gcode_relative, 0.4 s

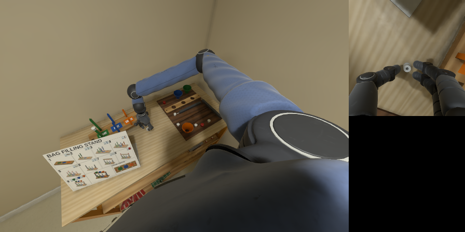R 660 -107 55, 0 1 -100, 91 40 1, 29, tips 0 -27 176, 15 25 178, -15 25 178. Base. Head -31 53. Camera 122 -44 868, 51 -31 -80, -52 -85 0

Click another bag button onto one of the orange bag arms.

G91 G1 X1.3 Y-0.4 Z-17.3 A-0.3 B0.3 C0.0 S29.1
